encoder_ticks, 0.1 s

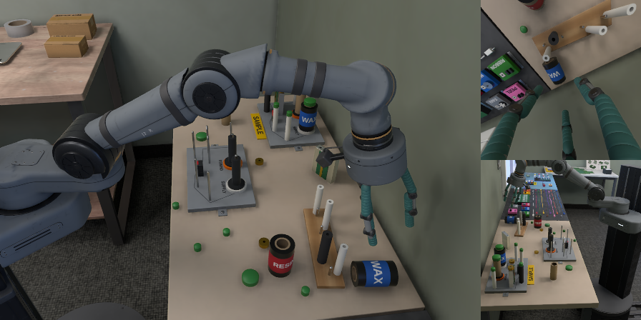R joints 41 8 52 44 -24 78 -48, 550 -539 168, 18 -25 -95, 39 91 -17, 78. Torso joints 711. Base. Camera 11 -723 718, 52 58 -62, 75 -66 0
2512,2136,2637,2552,1771,2939,1499,78,711,0,0,2048

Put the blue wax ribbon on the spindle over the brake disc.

2559,2111,2725,2485,1824,2913,1385,78,711,0,0,2048
